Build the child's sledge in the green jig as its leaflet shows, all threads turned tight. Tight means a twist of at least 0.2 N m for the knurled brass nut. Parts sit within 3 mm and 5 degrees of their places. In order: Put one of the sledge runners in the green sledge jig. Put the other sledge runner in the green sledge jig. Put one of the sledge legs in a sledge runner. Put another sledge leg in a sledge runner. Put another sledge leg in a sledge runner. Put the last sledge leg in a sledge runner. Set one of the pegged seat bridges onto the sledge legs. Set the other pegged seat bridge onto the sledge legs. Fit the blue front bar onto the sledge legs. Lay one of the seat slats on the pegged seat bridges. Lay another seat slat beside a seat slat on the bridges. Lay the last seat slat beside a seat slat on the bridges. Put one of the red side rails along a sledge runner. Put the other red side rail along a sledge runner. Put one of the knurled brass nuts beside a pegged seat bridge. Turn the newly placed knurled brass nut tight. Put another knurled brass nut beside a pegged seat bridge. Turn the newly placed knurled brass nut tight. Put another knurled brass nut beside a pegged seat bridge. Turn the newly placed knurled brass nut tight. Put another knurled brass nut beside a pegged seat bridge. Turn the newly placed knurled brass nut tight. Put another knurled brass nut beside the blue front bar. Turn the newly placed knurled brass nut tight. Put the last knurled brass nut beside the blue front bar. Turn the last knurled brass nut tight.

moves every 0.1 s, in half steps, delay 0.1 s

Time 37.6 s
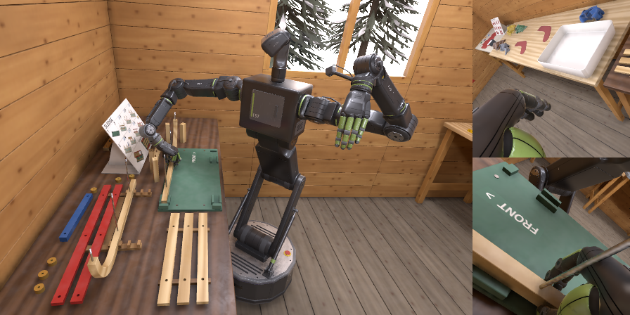C529 R429699580501600499599499511017t516532624i524564625m507564625r490543556l478541551e432611630 L588587449500600500541500591096t515512623i521394624m504394625r487393622l472396602e654589487

R502506498498500500500
R502502500
R502500502t501515495i499493498m499492496
Rt500505499i500497500m500497499
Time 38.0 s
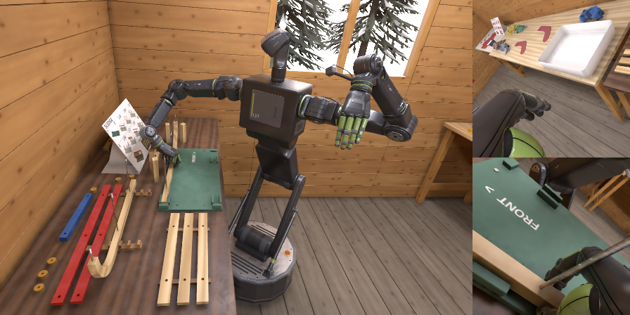C529 R429701580501600498599499511017t516532624i524564625m507564625r490543556l478541551e432612629 L588587449500600500541500591096t515512623i521394624m504394625r487393622l472396602e654589487

Rt500499500i500501500m500501500
Rt500497500i500503500m500503500
Rt500496500i500505500m500505500
Rt500494500i500506500m500505500r500498503l500500503
Ri500503500m500503500r500497504l500499503
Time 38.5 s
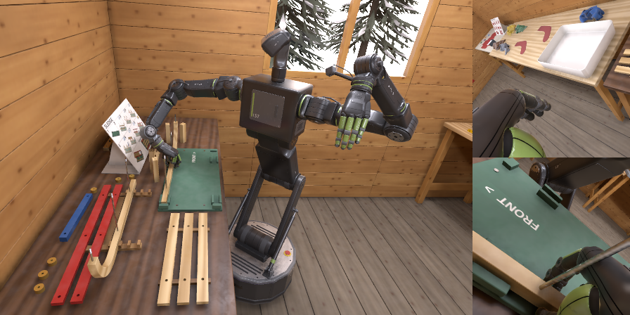C529 R429701580501600498599499511025t516528624i524568625m507568625r490543556l478541551e432612629 L588587449500600500541500591096t515512623i521394624m504394625r487393622l472396602e654589487

Rt500498500r500498507l501498506
Rl500499504
Rr500500504l500500503
Rr500500502l500500502
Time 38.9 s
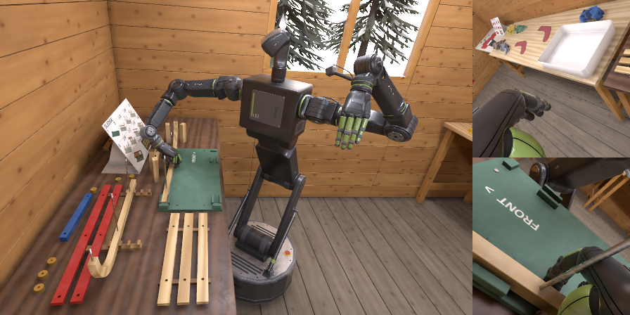C529 R429701580501600498599499511030t515524624i524570625m507569625r490540563l478540557e432612629 L588587449500600500541500591096t515512623i521394624m504394625r487393622l472396602e654589487

Rr500500502
Rr500500502
R502496498l501500501
R503484490
R503472480
R502460478l500499501
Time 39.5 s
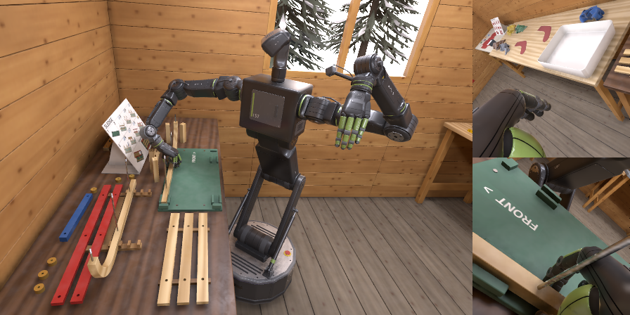C529 R429700579501600498599499511030t516525624i524570625m507569625r490540566l479540559e432612629 L588587449500600500541500591096t515512623i521394624m504394625r487393622l472396602e654589487

R503448480
R503430490
R502414496
R502400500
